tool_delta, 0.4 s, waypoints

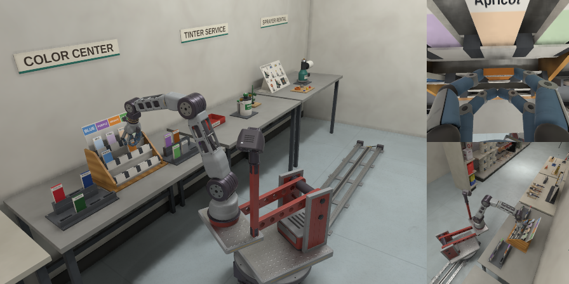R -514 721 1648, -25 95 21, 62 -1 78, 47, tips 18 -30 146, 18 34 147, -18 6 140, -18 -7 141. Base. Camera 903, -2 41 91, 100 6 0

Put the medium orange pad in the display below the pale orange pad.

R497501484500498500511t500493500i500507499m500512503r500488502 B500500501
